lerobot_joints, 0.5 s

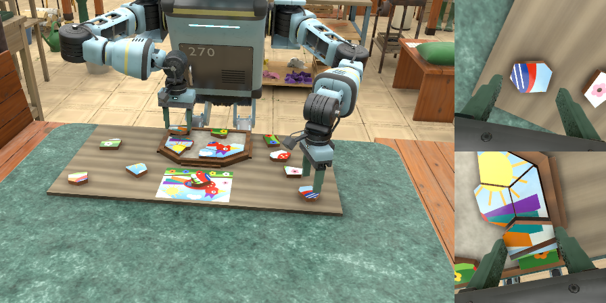R joints 114 31 -99 124 81 -82 96, 376 -92 72, 0 1 -100, -5 -100 -1, 61. L joints 107 36 -83 62 82 -86 -47, 635 321 66, -1 0 -100, -96 -30 0, 69. Torso joints 393. Base. Camera 1633 176 716, -86 -7 -50, -10 100 2
{"right_j1.pos": 113.8, "right_j2.pos": 31.0, "right_j3.pos": -99.4, "right_j4.pos": 123.6, "right_j5.pos": 80.8, "right_j6.pos": -82.1, "right_j7.pos": 96.3, "right_grip.pos": 56, "left_j1.pos": 106.7, "left_j2.pos": 36.3, "left_j3.pos": -83.2, "left_j4.pos": 62.1, "left_j5.pos": 82.0, "left_j6.pos": -86.3, "left_j7.pos": -47.4, "left_grip.pos": 63, "t1.pos": 392.8, "forward.pos": 0.0, "left.pos": 0.0, "turn_left.pos": 0.0}

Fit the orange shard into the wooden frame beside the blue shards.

{"right_j1.pos": 112.3, "right_j2.pos": 30.5, "right_j3.pos": -100.3, "right_j4.pos": 122.7, "right_j5.pos": 78.9, "right_j6.pos": -81.3, "right_j7.pos": 96.2, "right_grip.pos": 47, "left_j1.pos": 104.9, "left_j2.pos": 35.6, "left_j3.pos": -83.3, "left_j4.pos": 60.8, "left_j5.pos": 81.2, "left_j6.pos": -84.4, "left_j7.pos": -48.0, "left_grip.pos": 63, "t1.pos": 392.8, "forward.pos": 0.0, "left.pos": 0.0, "turn_left.pos": 0.0}
